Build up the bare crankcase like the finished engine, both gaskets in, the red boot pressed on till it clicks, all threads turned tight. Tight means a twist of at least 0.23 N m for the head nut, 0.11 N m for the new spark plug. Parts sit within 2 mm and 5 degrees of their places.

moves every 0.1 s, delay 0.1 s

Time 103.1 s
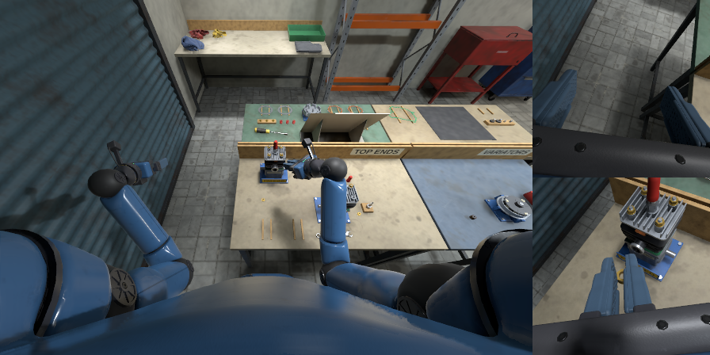C556 R521646362450564559577501564012e553653261 L390635357489562578599499515094e433652262 E500556

B479457500
B478456501
B478455501
B478455500
B479457500
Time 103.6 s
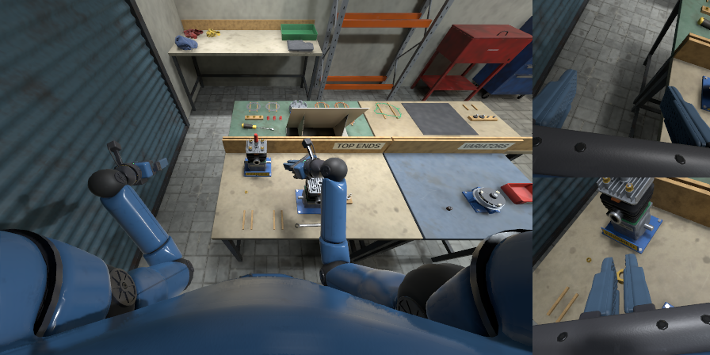C556 R521646363450564559577501564012e553653262 L390635357488562578599500515094e432652263 E500556

B480461500
B483466500
B486471500
B489477500
B492485500
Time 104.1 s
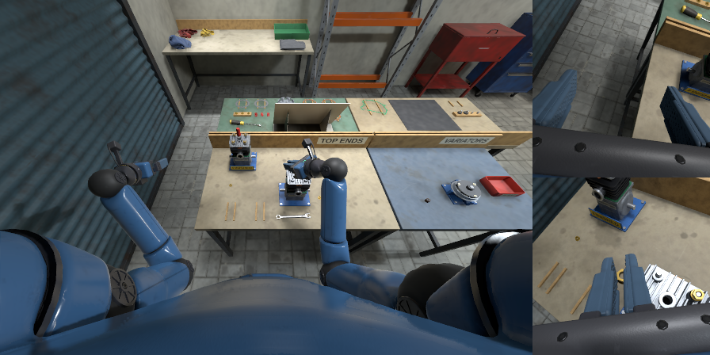C556 R521645363450563559577501564012e551653263 L390634357488562578599500515094e431652263 E500556

B496493500
hold
hold
hold
hold
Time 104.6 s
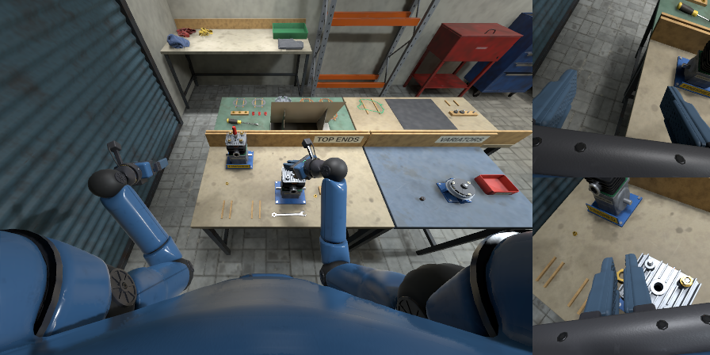C556 R521646363450564559577501564012e552653262 L390635357488562578599500515094e432652263 E500556

hold
R502500499
R503505499
R504511499
R506520498500501500500
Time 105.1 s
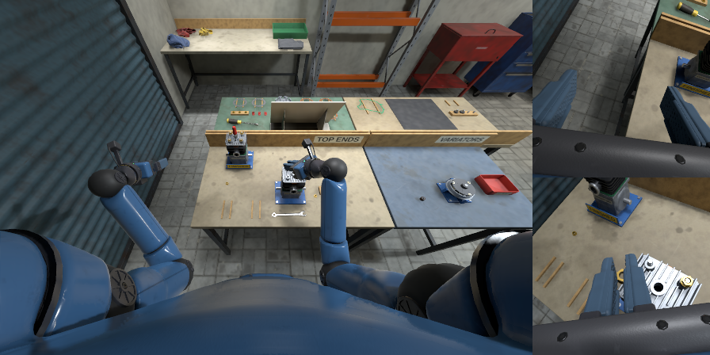C556 R521647363450564559577501564012e552653261 L390635357488562578599500515094e431652263 E500556

R507526498
R505523498
R503515499
R501507499
R500502500
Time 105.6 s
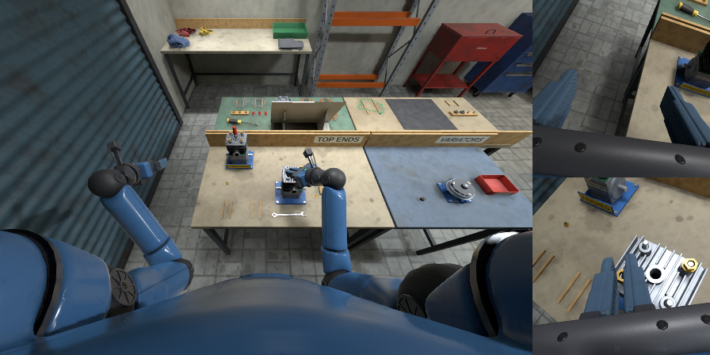C556 R524658362451564559577501563012e553654255 L390635357488562578599500515094e432652263 E500556

hold
hold
hold
hold
R498499501
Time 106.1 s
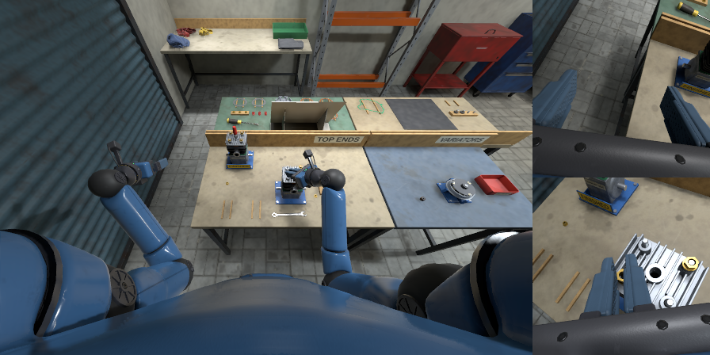C556 R524658362451564559577501563012e553654254 L390635357488562578599500515094e432652263 E500556

R497499503501499500500
R498500502
hold
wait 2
R500500500
R500501500
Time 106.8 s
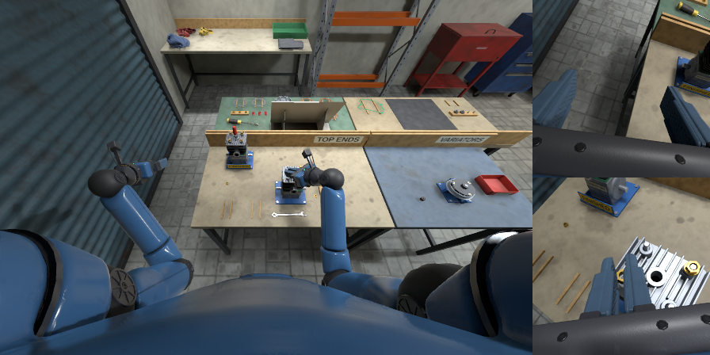C556 R523658363450563559577500564012e553654255 L390635357488562578599500515094e432652263 E500556

R500503500500501500500
R500504500
R500504500
R500504499
R500504499
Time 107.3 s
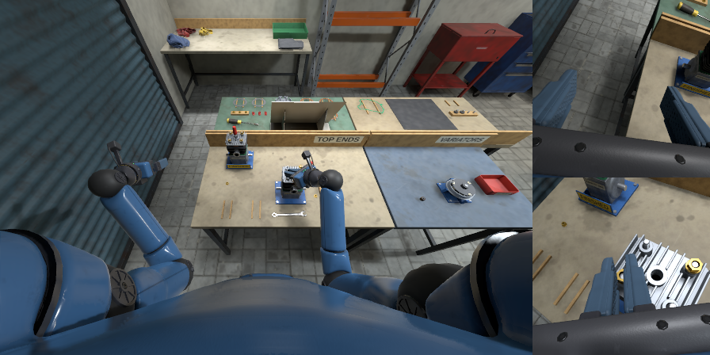C556 R523660363451563560577500563012e553654254 L390635357488562578599500515094e432652263 E500556

R500503500
R500502500499500500500
hold
hold
hold
R500501500500500500512
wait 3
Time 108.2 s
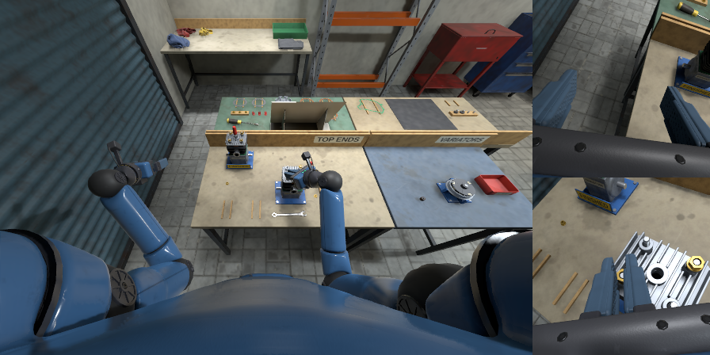C556 R523661363451563560577500563012e553654254 L390635357488562578599500515094e432652263 E500556

hold
hold
R501498499 L501500500500500500460
R504494495 L505505501500501500460
R508488491 L511513504500502500460
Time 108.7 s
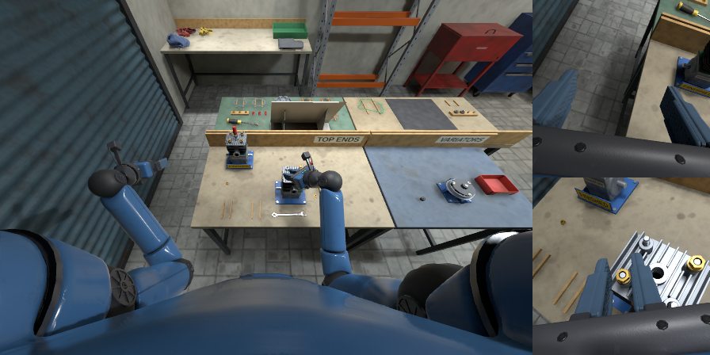C556 R524661362451564559577501563024e553654253 L390635357488562578599500515094e432652263 E500556

R512481485 L521524507500504500460
R517478483501499498500 L530533510499506500460
R524482489507493489500 L535539512499507500500
R530489498514487478500 L538542514500507500500
R535495505519481468500 L539544514499507500500
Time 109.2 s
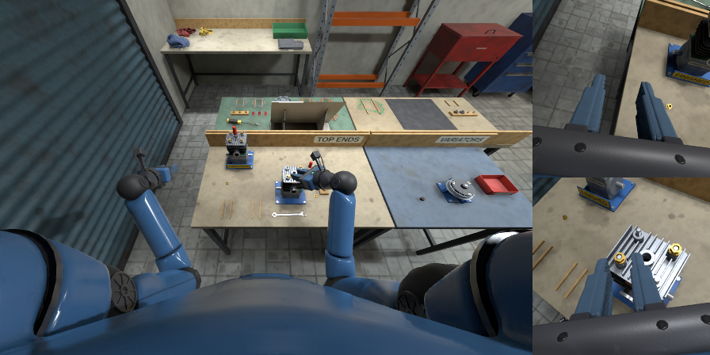C556 R532652356453564560574492567024e554654251 L403650362495563578600500506033e439654256 E500556

R538497508520477461500 L538544514499507500500
R540499508519475458500 L538543514499507500500
R540499507517474457500 L538543513499507500500
R540499506514474456500 L538544513499507500500
R541499505511474455500 L538543513499507499500
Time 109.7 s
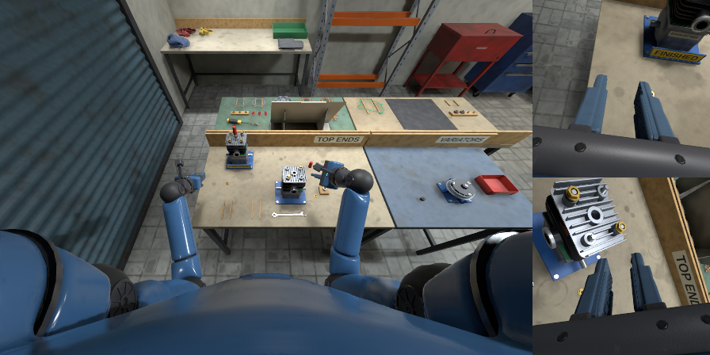C556 R553651359474568568512433573024e555654253 L424674369505564576600500493033e444654250 E500556

R541498504508473455500 L536540513500507499500
R541498502505473455500 L532536512500506500500
R541497500503473454500 L523527508499504500500
R542496498500473454500 L514516505500503500500
R541495496497473455500 L507506503
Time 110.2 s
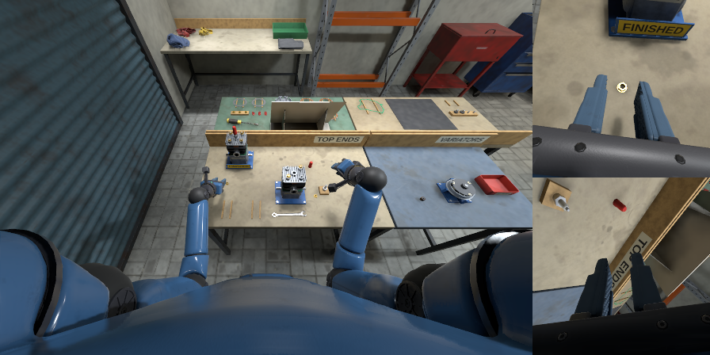C556 R576650360499571570424453546024e557653256 L442695375514565574598500482033e444654252 E500556

R541495494494472455500
R541494492491473456500
R541494490488473456500
R541493489485473456500
R541492487482473457500
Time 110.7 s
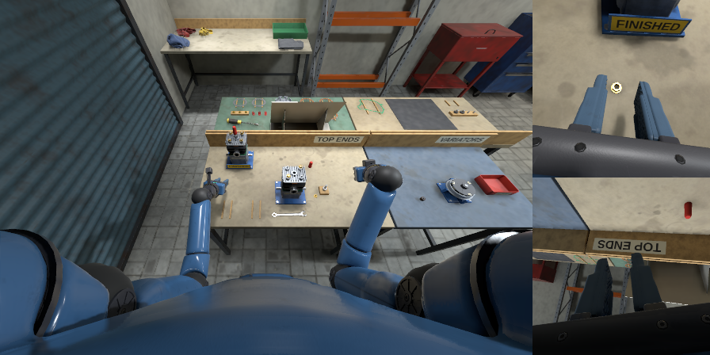C556 R599647357524571566406534497024e560653259 L444697376515565575598500481033e444654253 E500556

R540492485479474459500
R539491482477474460500 L500500499
R538490480475474462500
R538489479472475463500
R537489477469476464500
